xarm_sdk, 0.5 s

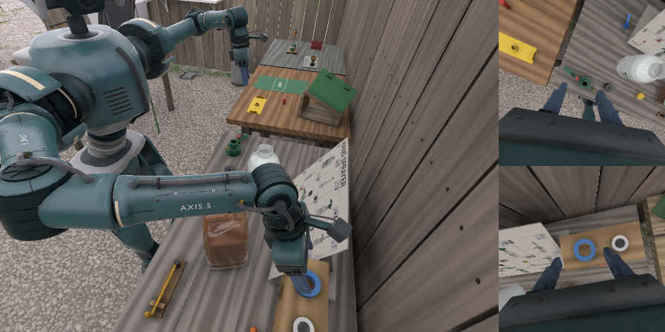R 656 -304 285, 40 1 -92, 3 -100 0, 78. L 360 359 337, 17 2 -98, 20 -98 1, 54. Base. Camera 594 -553 746, -16 72 -68, 97 25 3
right.set_servo_cartesian([655.9, -304.3, 285.1, 179.7, -23.4, 1.6])
right.set_gripper_position(600)
left.set_servo_cartesian([359.9, 358.6, 336.9, 179.4, -10.1, 11.5])
left.set_gripper_position(419)
base.move(0.0, 0.0, 0.0)

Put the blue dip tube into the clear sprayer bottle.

right.set_servo_cartesian([665.1, -304.9, 276.7, 179.9, -24.7, -0.3])
left.set_servo_cartesian([359.8, 358.7, 336.9, 179.4, -10.1, 11.5])
base.move(-0.2, 0.1, 0.0)
